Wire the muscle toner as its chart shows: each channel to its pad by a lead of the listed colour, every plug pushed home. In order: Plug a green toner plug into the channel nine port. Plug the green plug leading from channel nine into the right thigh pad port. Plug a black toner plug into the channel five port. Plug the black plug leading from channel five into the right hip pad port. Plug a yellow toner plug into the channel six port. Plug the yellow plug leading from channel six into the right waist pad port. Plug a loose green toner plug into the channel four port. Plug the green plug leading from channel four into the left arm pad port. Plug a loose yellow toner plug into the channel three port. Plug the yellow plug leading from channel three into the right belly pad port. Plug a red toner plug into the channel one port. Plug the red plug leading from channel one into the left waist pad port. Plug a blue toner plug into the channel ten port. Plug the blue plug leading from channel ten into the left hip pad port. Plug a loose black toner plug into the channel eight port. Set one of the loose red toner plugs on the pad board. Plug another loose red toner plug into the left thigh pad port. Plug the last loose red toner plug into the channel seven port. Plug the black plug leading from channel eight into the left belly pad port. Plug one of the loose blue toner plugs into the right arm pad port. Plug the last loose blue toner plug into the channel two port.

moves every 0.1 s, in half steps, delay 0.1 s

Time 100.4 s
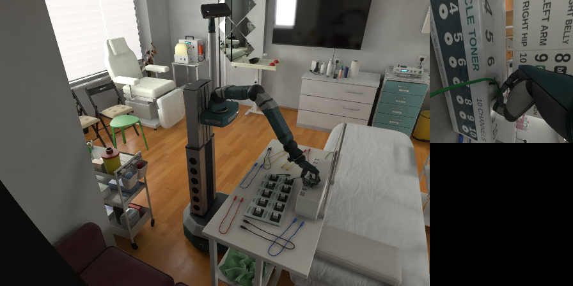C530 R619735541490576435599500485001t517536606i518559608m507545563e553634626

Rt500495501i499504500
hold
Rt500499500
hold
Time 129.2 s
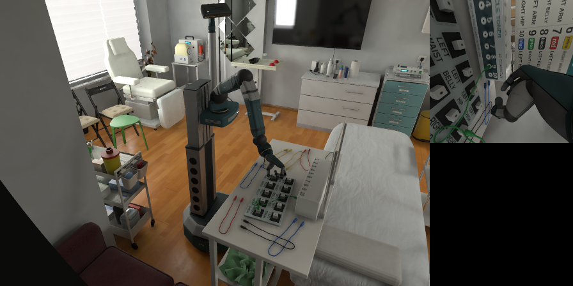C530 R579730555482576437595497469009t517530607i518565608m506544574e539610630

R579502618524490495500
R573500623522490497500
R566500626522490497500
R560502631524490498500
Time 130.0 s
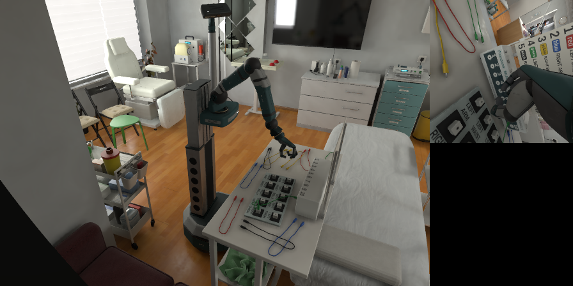C530 R604731609492593464598501482009t517530607i518565608m506544574e550600653

R519502643524494505500
R510502644522494507500
R500502644523494509500
R492502646522494511500
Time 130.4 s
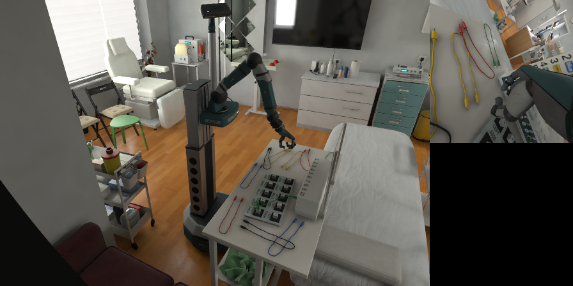C530 R607732638490597478599508488009t517530607i518565608m506544574e552596666

R483500644520494513500
R473502641519496514500
R461502640520496517500
R452506636517496515500
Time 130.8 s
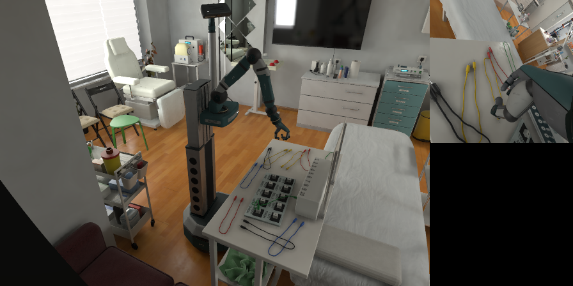C530 R603732664483598490598517493009t517530607i518565608m506544574e552593675

R452526616513496499500
R457552588509498484500
R474574553507500470500
R491582523503500465500
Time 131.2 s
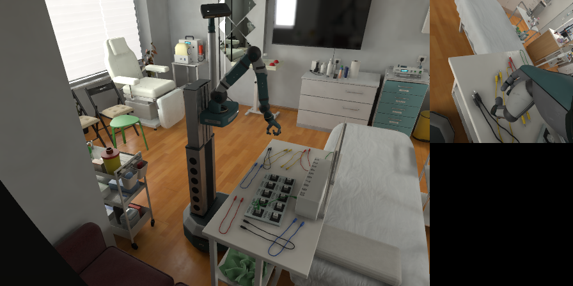C530 R592739689485599499599515498009t517530607i518564608m506544574e560598687

R497570508501500476500
R498552503501500488500
R499528502
hold
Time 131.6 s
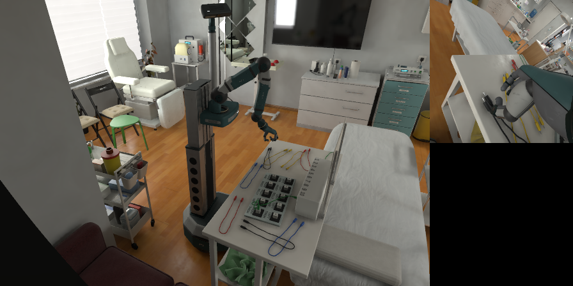C530 R592752690499600500600500498009t517530607i518564608m506544574e571612687

hold
R500500500
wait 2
Rt504502501i500503502m500500502
Rt524514502i498521509m499502517
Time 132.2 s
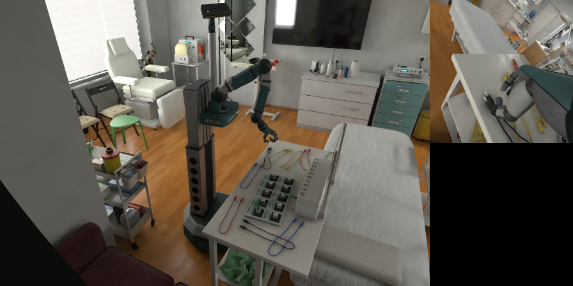C530 R592753690500600500600500498009t518530607i518565608m506544574e572612687

Rt542531495i501551507m497527545
Rt542547482i506565492m497578543
Rt521553470i508548484m499598513
Rt498545470i508523486m501579481
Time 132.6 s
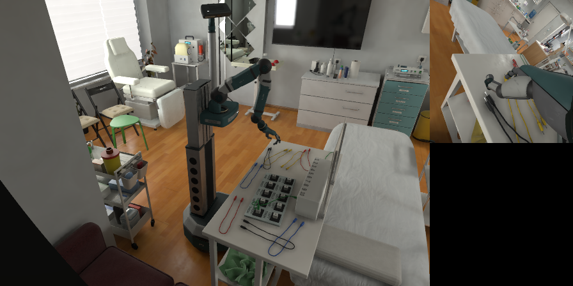C530 R592753690500600500600500498032t568576593i522631608m503616625e572612687

Rt489528480i505509492
Rt494511491i501501500m501510491
Rt497495504i494478517m499482512
Rt494478513i491445527m499433520
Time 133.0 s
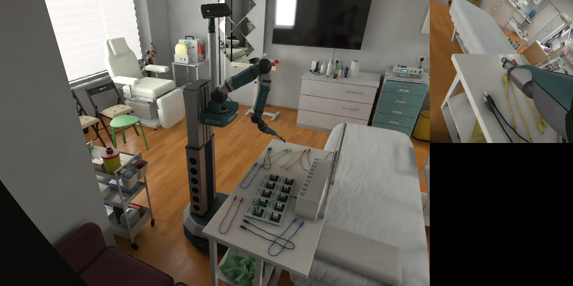C530 R592753690500600500600500498023t559601575i524633607m504646609e572612687

Rt483464513i493422520m501402489
Rt471456503i498436506m503420454
Rt472464495i500466498
hold
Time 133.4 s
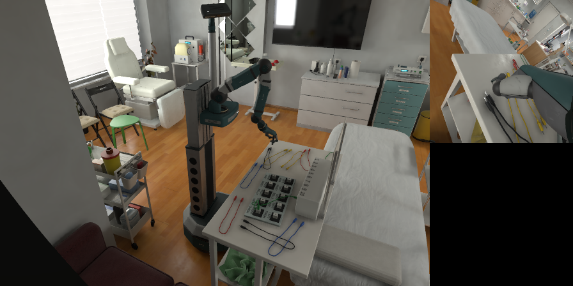C530 R592753690500600500600500498000t532556585i517555627m506544581e572612687

Rt491490498i500497499m500499494
Rt496497497i500497499m500500498
R500510500t497498498i500496499
R501526498t498498499i500498499
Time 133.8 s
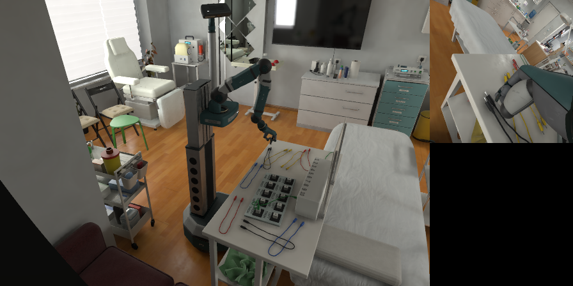C530 R592754690500600500600500498000t522545581i517549625m506544575e572613687

R503538500t499499499i500499500
R504542498i500499500
R512536494500502497500
R528524486500504497500
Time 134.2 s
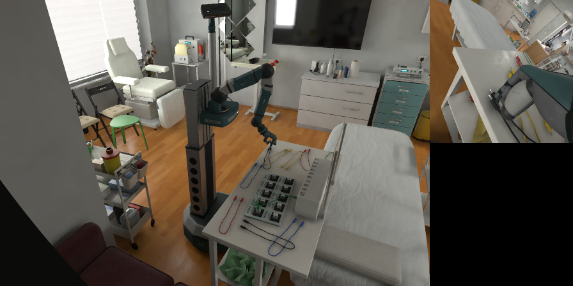C530 R594762690500600500600500497000t521544580i517547624m506544575e577622687

R535504483500504500500
R528482486
R513464492500502500500
R501458498
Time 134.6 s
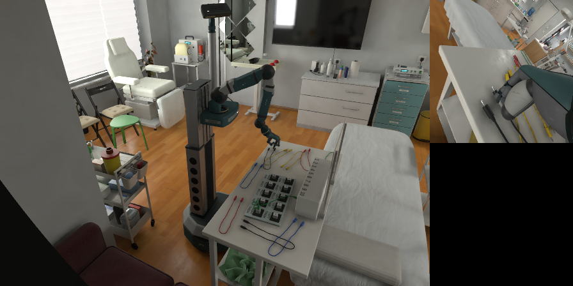C530 R599759687500600500600500495000t521544580i517547624m506544575e575619685

R494466501
R497484500
hold
hold
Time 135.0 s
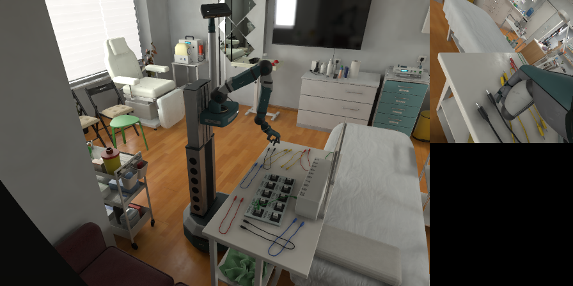C530 R599755687500600500600500495000t521544580i517547624m506544575e573614685

hold
hold
Ri500502500
Rt499501507i498511503
Rt497490531i497527505
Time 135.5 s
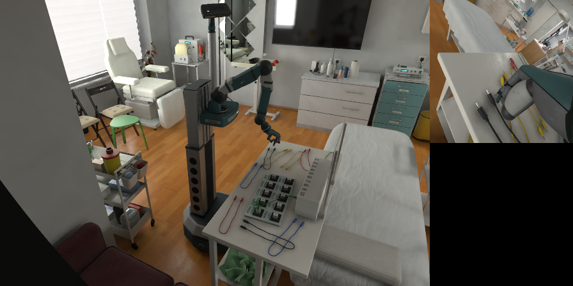C530 R599755687500600500600500495000t521544582i517548625m506544575e573614685

Rt495465543i496546502
Rt495446532i500543498
Rt497455512i500527496
Rt499477500i501514497
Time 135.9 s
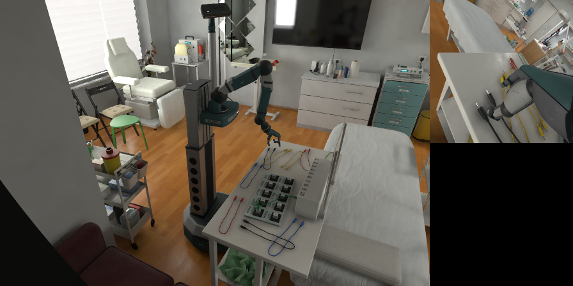C530 R599755687500600500600500495058t516496625i515596626m506544575e573614685

Rt500491498i501509497
hold
hold
hold
R497504498507512498500t500508501i500493500
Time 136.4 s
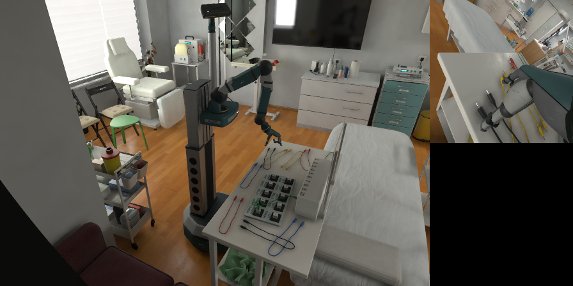C530 R599755687500600500600500495069t515488623i516601625m506544575e573614685

R494508495518524493500t500512501i500489500
R489514492526538489500t500514500i500490498
R487518488532546487500t500511495i500490489
R487520488535548486500t499512489i500488482
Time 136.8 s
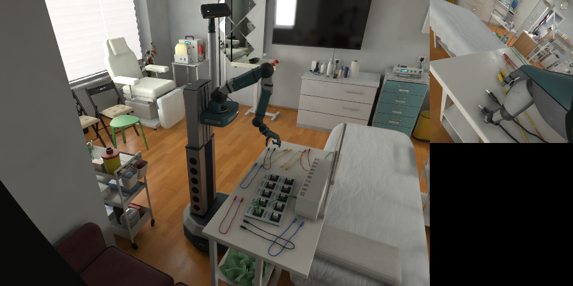C530 R597757686509598516595496469046t516504623i516587622m506544575e576620682

R486520489535546486500t500512484i500489485
R487518491531540485500t501511487i501490493
R489516492528534486500t501512493i501490499
R492512494523526489500t501510497i501489500
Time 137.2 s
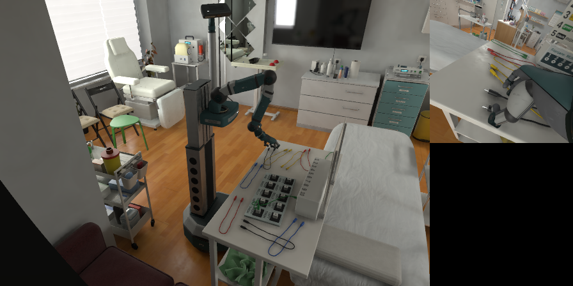C530 R595761685527590534581498441023t516519607i517572608m506544575e580631679

R495508494515518493500t501511499i501495500
R498504496508510496500t500504500i500499500
R498502499t499497500i500498499m500500499
Rt500498500i500498500m500500499
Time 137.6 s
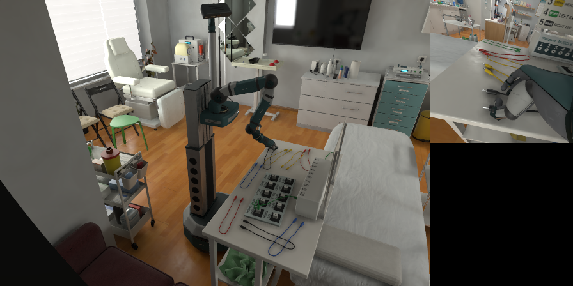C530 R595762685533586538575500434013t517526607i517566608m506544574e581634678

Rt501502500i500498500m499500500
Rm500500501
Rt500500499
R504502501t500502499i501496499m500500499
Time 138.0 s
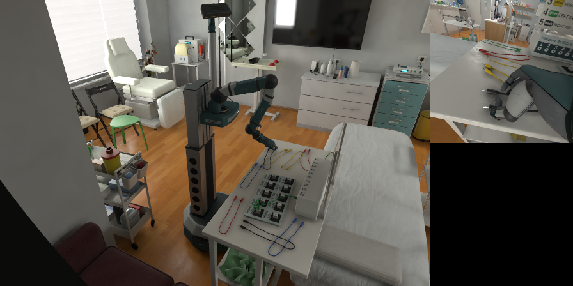C530 R595762685533587538575500434011t517527606i517565608m506543574e581634678

R522508507500496500500t500500499i500499500m500501500
R539516514500494500500t500503500i500497499m500500499
R533526512i499501500m500500501
R516532505t500504500i500495500
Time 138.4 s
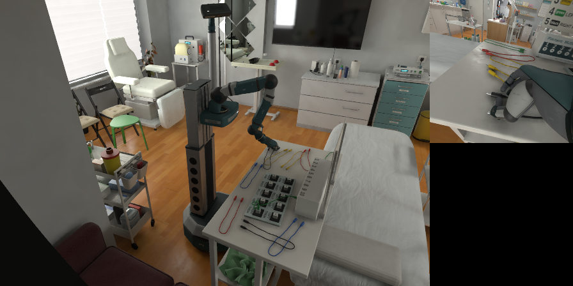C530 R600765687532587538577500436008t518529606i518563607m506543574e582636680

R504522501t500504500
Rt497504500i501495500
Rt496503501i501495500
Rt495500501i500495500
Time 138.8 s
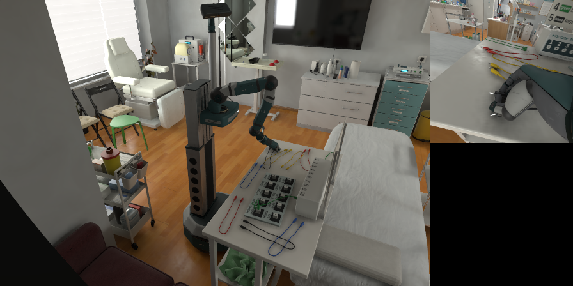C530 R601767687531587539577501436001t523534606i519558608m506543574e582637681

Rt495499500i500499499
R497510498t495501498i500498498m500500497
R497510498498498499500t496504497i501497497
R497506500t495504498m500500497
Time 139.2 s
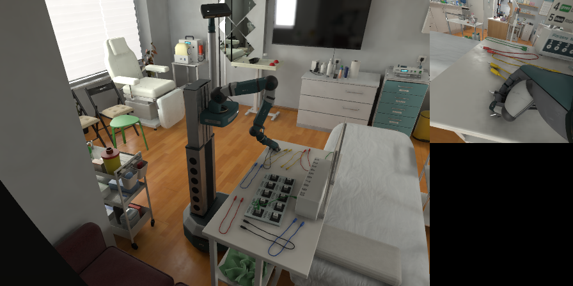C530 R601767687531587539577501436001t523534605i519556607m506543572e582637680

R496492505t495505499i501495499m500500497
R496478509500496497500i501495498m500500497
R497484525500492497500t498505498i501494498m500500497
R495502536498488499500t499504498i500496498m500500497
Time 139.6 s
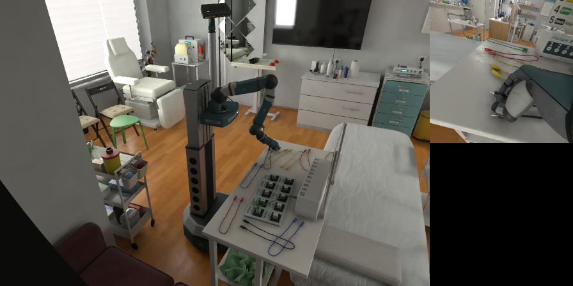C530 R601765690530587540579500439001t519534606i519557608m506544569e582635683

R497518528t500502499i500497499m500500497
R499524512i500498499
R500516503t500501500i500499500m500500501
R499508502500500500500t500499500i500501500m500500502
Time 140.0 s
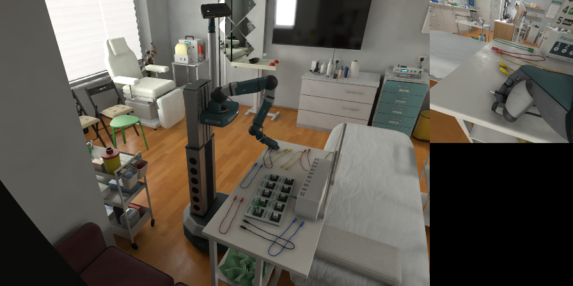C530 R600768693529587540581500442001t519534606i519556607m506544566e583639685

Rt500498500i500502501
R500506500503502500500
R500506500510510493500
R499506502519518484500
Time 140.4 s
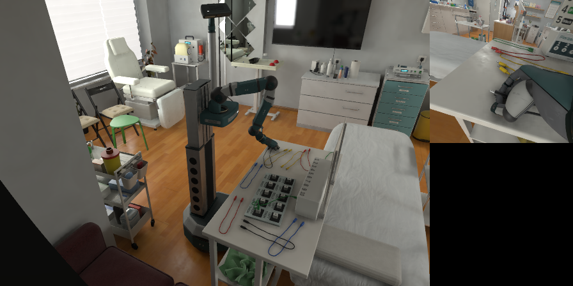C530 R600768693533585542579499439003t520532606i519557607m506544568e583640685

R499506502525522479500i500502502
R499506502527522477500t499497501i499505502
R500506500519514484500
Rt498500501i499501501m500500507
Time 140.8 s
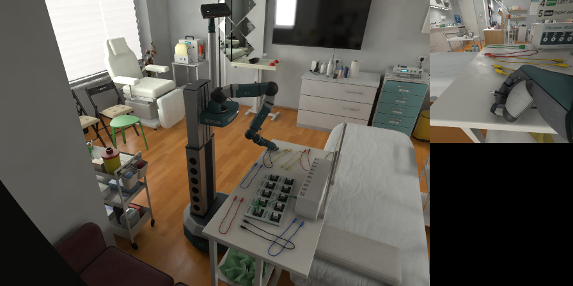C530 R601767694550571549570499429005t519530606i519559607m506544567e585650685

Rt499504499i500497499m500500505
Rt499506499i500496499m500501500
Rt499505498i500496498m500500497
R500502503i501496498m500500497
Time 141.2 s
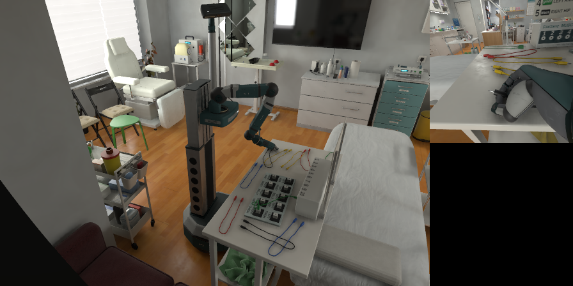C530 R601767693551571549570499429002t519533606i519557607m507544569e585650685

R499488502t500504498m500500497
R500472500t500505498i501495498m500500497
R500460500t500503499i500497499m500500497
R500462500t500501500i500498500m500501498
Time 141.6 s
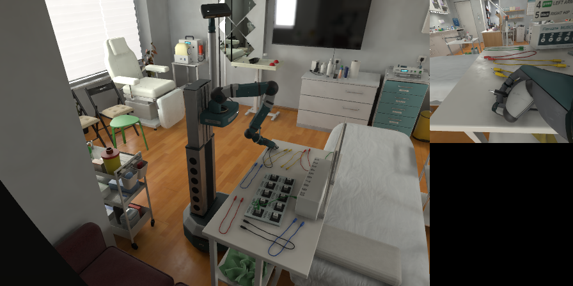C530 R601762694550571549570500429001t518534606i519557607m507544565e584645685

R500476500m500501500
Rm500500502
hold
hold
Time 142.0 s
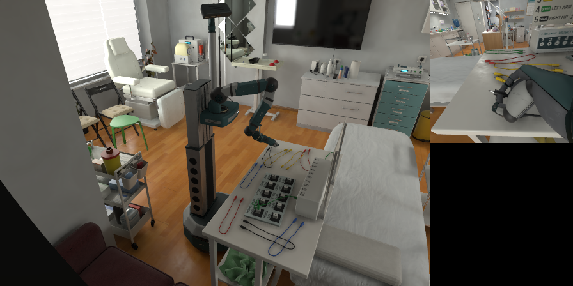C530 R601759694550571549570500429002t518534606i519558608m507544566e584642685

hold
R500496500501500498500
R500472500500500490500t500503498i501496498
R501444498499500477500t500505497i501494497m500500499
R508418489499504467500m500501498
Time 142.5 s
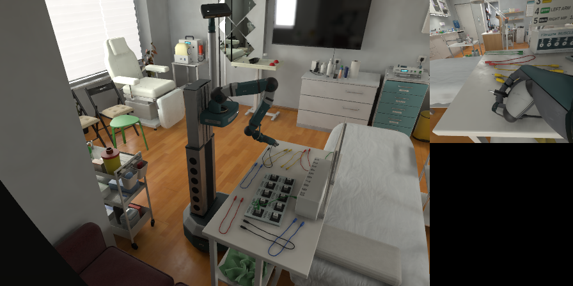C530 R601755694554568549570496429001t518534606i519557608m507544566e583640685

R519406474505510466500t500506497i501493496
R540428440512522487500t500508497i501492496m500501498
R556460404522534511500t501509496i502491495
R559480382527538525500t501510495i502490494
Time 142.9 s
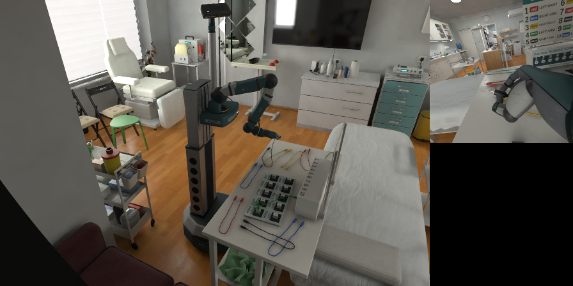C530 R608739685568557545560491421001t518535606i519556607m507545564e578627677

R550488375527540527500t501511494i502489493
R542490369527540527500i502489494
R534490366527540527500t501512494i501488493
R525488362528542526500i498489494
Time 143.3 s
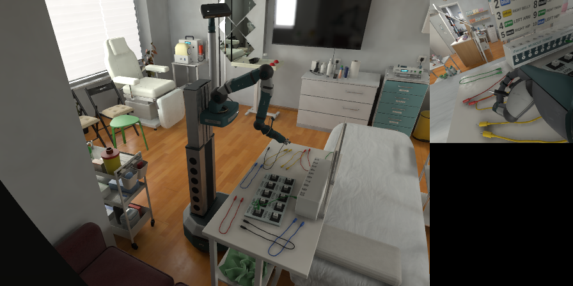C530 R619737659569561538534519408000t517535605i523555607m507545563e567612665

R516488360527542525500
R507490359525540523500
R498492357525540521500
R491492357526542519500
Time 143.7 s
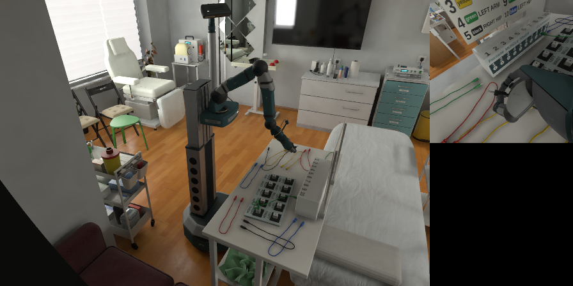C530 R623735630569566530501541409001t517535606i520556607m507545563e558607654

R485492359526542519500
R476492361524540518500
R469494363524540518500
R462502370524538515500t503512494
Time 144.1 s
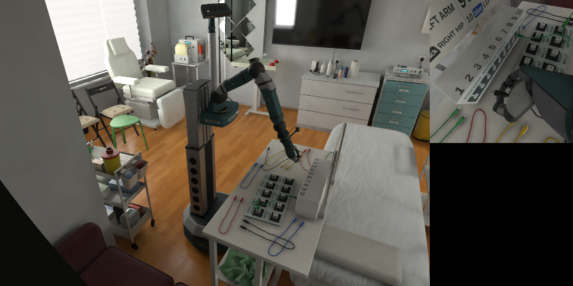C530 R620733601568570522468555423001t517535606i520556607m507545563e553609644

R461516382520534513500
R475550422512522507500
R492580464505510504500
R505586486
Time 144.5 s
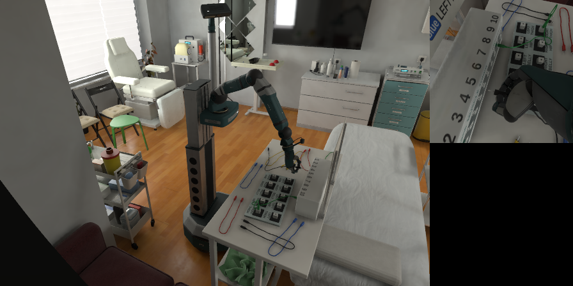C530 R614740581566573517449561439001t518535606i520556607m507545563e553621634

R513572489
R516554489498498499500
R517536490
R512518494t502510495i501490494
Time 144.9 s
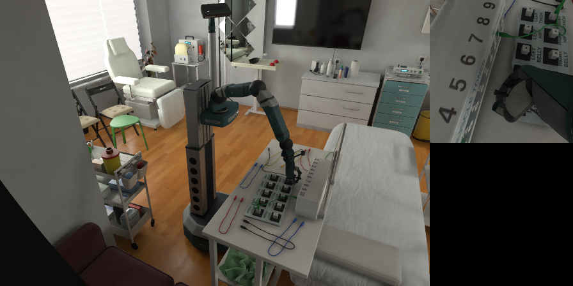C530 R617754579566573517449560439001t518535606i520556607m507545563e556632630

Rt502509496i501491495m500500499
R498500499t501505498i500494497
Ri501495497
hold
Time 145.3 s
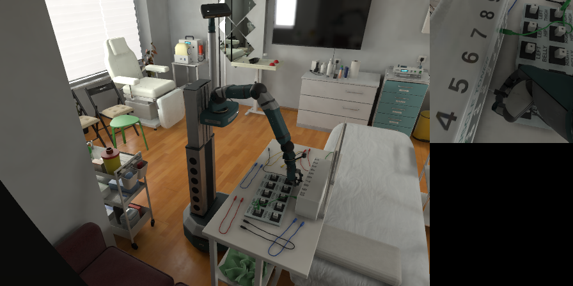C530 R618756578566573517450560438001t519534606i519556608m507545562e557633630

hold
hold
hold
R507500500
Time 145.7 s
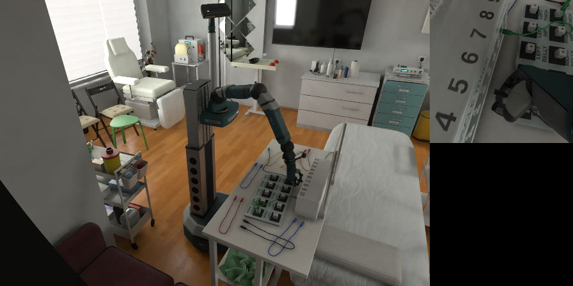C530 R618756578566573517450560438001t519534606i519556607m507545562e557633630

R512500501500498500500
R510500500
R506500499
R504500498
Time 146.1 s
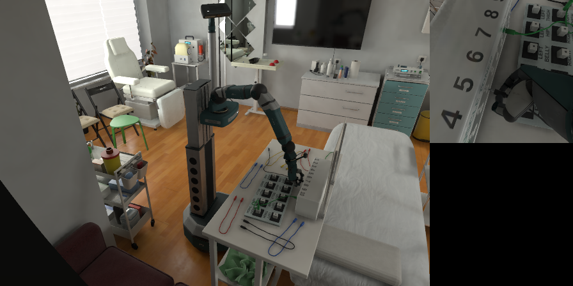C530 R620756578566573518450560438001t519534606i519556607m507545562e557634630

R505500496
R505500496
R505500496500498500500
R505498496499494502500
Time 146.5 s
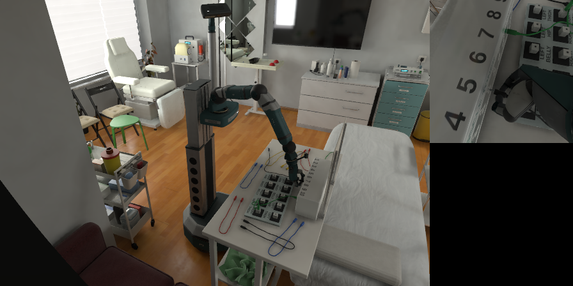C530 R621756577566573518450560438001t519534606i519556607m507545562e558635630

R505498494499490504500i501493497
Rt501507497i501492496
Rt501509496i501491495
Rt501510496i501490495
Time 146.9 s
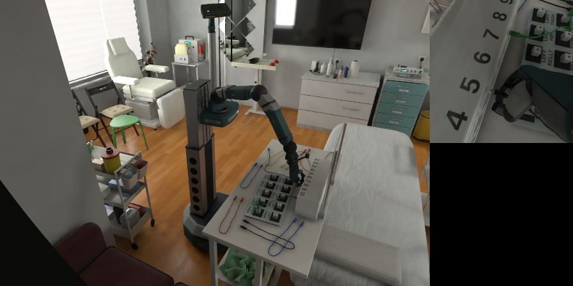C530 R621756577564574521452559435001t519534606i519556607m507545562e558636630

Rt501511495i502489494
R504500498t502514493i503486492m500500501
R509498494500498500500t503518490i504483489
R514496491i504483488
